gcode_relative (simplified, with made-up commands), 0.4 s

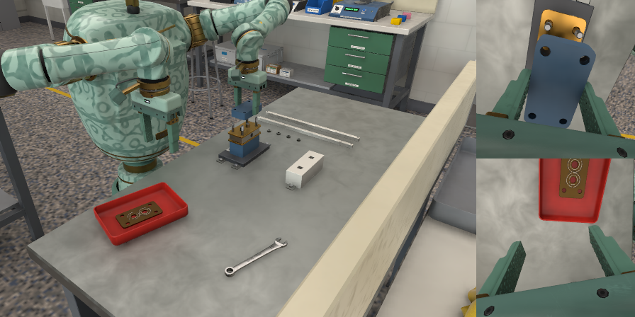R 451 -244 212, 0 0 -100, -100 -4 0, 74. L 405 137 154, 0 0 -100, -100 -5 0, 54. Base. Camera 1075 -732 629, -54 67 -51, 78 63 0

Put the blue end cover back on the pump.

T2 G91 G1 X3.3 Y-12.3 Z-7.3 A-0.2 B0.2 C0.0 S43.9
